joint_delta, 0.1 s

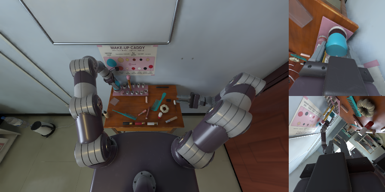R joints 43 40 36 89 -121 -86 140, 381 -229 933, 24 95 -20, -63 0 -78, 23. L joints 13 61 1 74 25 45 77, 579 237 841, 10 -29 -95, 95 31 0, 69. Torso joints 680. Base. Head 0 57. Camera 13 -1 1543, 54 0 -84, 0 -100 0

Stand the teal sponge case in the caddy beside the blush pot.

L500512501490500501490498 E501500
